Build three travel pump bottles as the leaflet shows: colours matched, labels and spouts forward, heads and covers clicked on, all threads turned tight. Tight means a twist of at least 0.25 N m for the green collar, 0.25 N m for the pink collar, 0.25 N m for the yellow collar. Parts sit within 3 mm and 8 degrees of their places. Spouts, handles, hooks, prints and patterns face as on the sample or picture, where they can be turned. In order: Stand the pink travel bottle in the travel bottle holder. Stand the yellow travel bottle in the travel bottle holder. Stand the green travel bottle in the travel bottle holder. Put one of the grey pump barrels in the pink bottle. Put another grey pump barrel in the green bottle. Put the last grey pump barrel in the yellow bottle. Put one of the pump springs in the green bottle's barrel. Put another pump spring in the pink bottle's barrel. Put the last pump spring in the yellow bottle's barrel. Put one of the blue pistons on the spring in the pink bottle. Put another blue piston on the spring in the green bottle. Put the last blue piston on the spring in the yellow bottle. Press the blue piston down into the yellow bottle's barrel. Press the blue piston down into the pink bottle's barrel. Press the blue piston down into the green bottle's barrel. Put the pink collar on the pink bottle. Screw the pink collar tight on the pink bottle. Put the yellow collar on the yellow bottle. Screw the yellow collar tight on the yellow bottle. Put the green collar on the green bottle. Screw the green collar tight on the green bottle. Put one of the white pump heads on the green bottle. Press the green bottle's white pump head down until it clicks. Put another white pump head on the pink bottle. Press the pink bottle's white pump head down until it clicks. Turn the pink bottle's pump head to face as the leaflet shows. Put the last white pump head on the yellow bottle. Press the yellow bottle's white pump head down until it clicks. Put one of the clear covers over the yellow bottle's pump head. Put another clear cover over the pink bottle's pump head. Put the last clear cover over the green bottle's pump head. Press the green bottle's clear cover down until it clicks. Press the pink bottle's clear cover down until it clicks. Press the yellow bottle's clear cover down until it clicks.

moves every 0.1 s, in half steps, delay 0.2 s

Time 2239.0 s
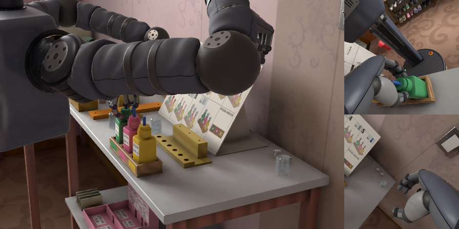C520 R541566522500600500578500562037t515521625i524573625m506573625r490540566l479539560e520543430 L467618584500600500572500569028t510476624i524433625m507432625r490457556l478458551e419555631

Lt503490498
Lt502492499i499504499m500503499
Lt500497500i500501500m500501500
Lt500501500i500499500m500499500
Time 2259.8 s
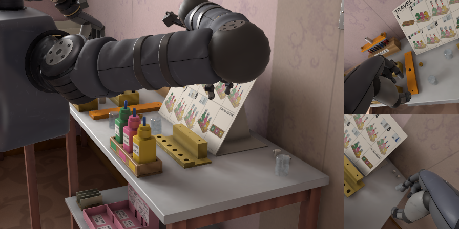C520 R528586535500600499573500569023t516520624i515573625m506544573r490540565l479539559e525541439 L439586630499600500427500431020t515478625i515429625m506457574r490460566l479461560e342538631

Rt499500500i500498499m500500499r500500499l499500500
Rt500503500i500496500r500500499l500500499 B497500500
Rt500497501i499504501m500500502r500500501l500500501 B489500500
Ri499503501 B477500500
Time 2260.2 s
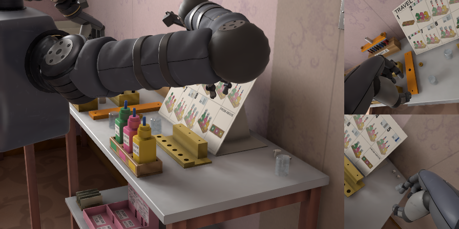C520 R528586535500600500573500569015t515525624i516568624m506544572r490540565l479539559e525541438 L439586630499600500427500431020t515478625i515429625m506457574r490460566l479461560e342538631

B465500500
B455500500
B447500500
B441500500
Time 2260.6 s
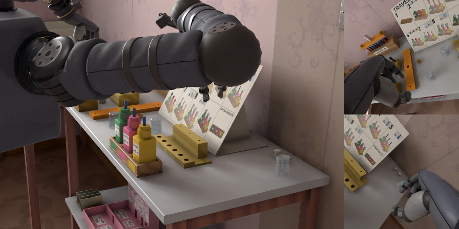C520 R523587530500600499573501569020t515523625i515571626m506544574r490540566l478539560e519541432 L433586624499600500427499431020t515478625i515429625m506457574r490460566l479461560e335538625

B436500501
B434500501
B435500500
B438500500
